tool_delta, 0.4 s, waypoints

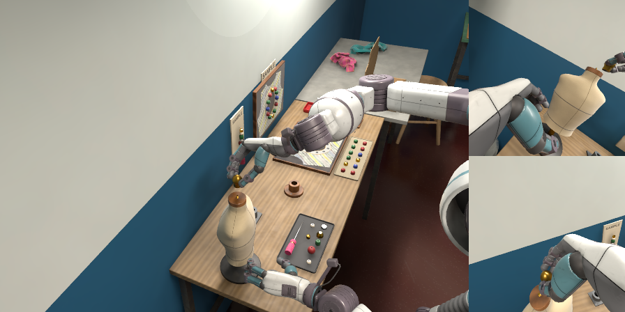R -16 767 892, -56 71 -42, -60 0 80, 21, tips 22 35 153, 34 77 155, 9 77 154. L 58 988 751, -27 42 87, 96 15 23, 71, tips 21 -12 153, 30 -104 155, 6 -104 154. Base. Camera 1919, -2 61 79, 100 4 0

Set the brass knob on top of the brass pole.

R512474507507500493485t501514497i499492498m499494498 L500500500500500500499t500500500i500500500m500500500 B500500500
